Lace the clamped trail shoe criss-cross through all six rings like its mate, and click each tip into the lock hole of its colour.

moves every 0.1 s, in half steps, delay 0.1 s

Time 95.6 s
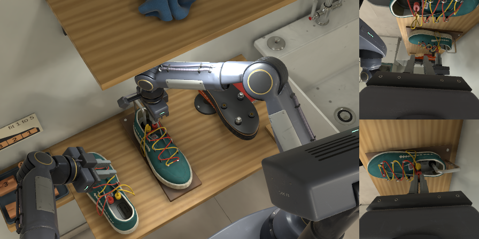C559 R480802434501600500449500586004e551718411 L455776381561571536449500586022e441703290

R504498499
R506498500
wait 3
R501500499
R501504499
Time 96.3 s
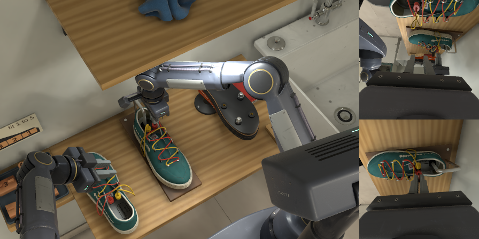C559 R481802434501600500448500586004e552717411 L455776381561571536449500586022e441703290

R501508499
R503510500
R503508500
R503506500
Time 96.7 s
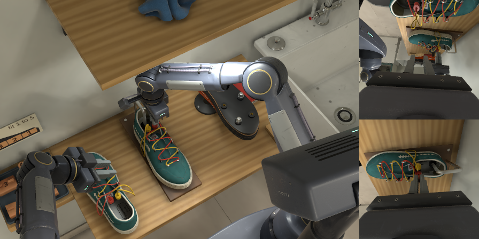C559 R481804434501600500449500586004e551718412 L455776381561571536449500586022e441703290

hold
hold
hold
R504502499
R504506499
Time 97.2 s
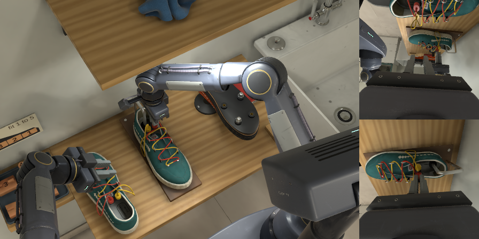C559 R481805434500600500448500586004e551719412 L455776381561571536449500586022e441703290

R503512500
R503516500
R503516500
R503518500
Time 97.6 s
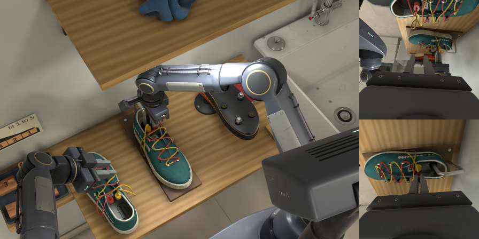C559 R481806434500600500449500586004e551719412 L455776380561571536449500586022e441703290

hold
hold
R504510499
R504502499
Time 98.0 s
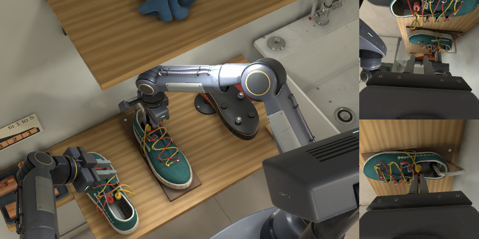C559 R481807434500600500449500586004e550720412 L455776381561571536449500586022e441704291

hold
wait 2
R504500499
hold
R503498500500500500512
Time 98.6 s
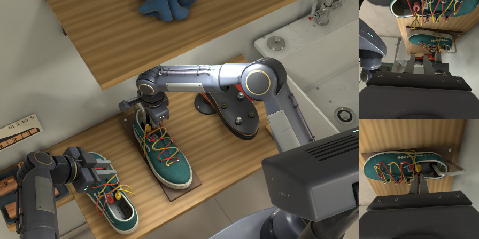C559 R481807434500600500448500586004e551719412 L455776381561571536449500586022e441703290

hold
hold
hold
hold
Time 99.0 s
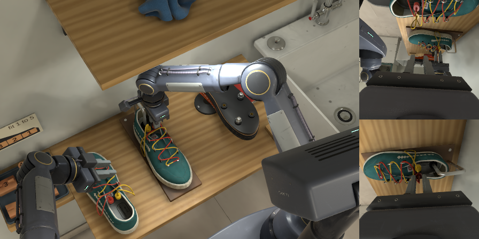C559 R481807434501600500449500586016e551719412 L455776381561571536449500586022e441703290

R501494499
R501488499
R503484500
R504482499
